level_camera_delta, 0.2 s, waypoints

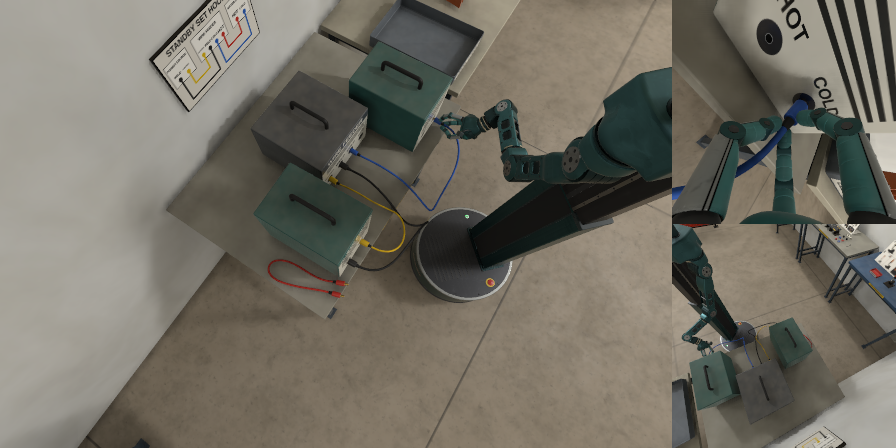R 424 1248 808, -70 54 46, 25 -42 87, 14, tips 0 -12 152, 23 13 152, -7 4 152. Base. Camera 2102, -3 96 29, 100 3 0

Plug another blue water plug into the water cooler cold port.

R500499501496498494486t500507497i489493496m509495495 B500500500
